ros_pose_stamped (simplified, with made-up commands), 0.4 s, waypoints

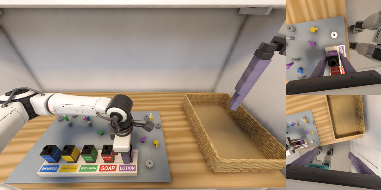R 405 -173 392, 0 0 -100, 0 -100 0, 128. L 340 167 89, 0 0 -100, -94 -34 0, 54. Base. Head 20 37. Camera 152 30 564, 75 27 -60, 34 -94 0
right_pose: {position: {x: 0.4049, y: -0.1731, z: 0.3924}, orientation: {x: -1.000, y: 0.000, z: 0.000, w: 0.001}}
right_gripper: {position: 0.1280}
left_pose: {position: {x: 0.3399, y: 0.1668, z: 0.0891}, orientation: {x: -0.820, y: 0.572, z: 0.002, w: 0.001}}
left_gripper: {position: 0.0538}
base: {forward: 0.0000, left: 0.0000, turn_left: 0.000}
head: {pan: 0.348, tilt: 0.649}

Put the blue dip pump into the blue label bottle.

right_pose: {position: {x: 0.4049, y: -0.1730, z: 0.3925}, orientation: {x: -1.000, y: 0.000, z: 0.000, w: 0.001}}
left_pose: {position: {x: 0.3400, y: 0.1669, z: 0.1179}, orientation: {x: -0.820, y: 0.572, z: 0.003, w: 0.001}}
left_gripper: {position: 0.0318}
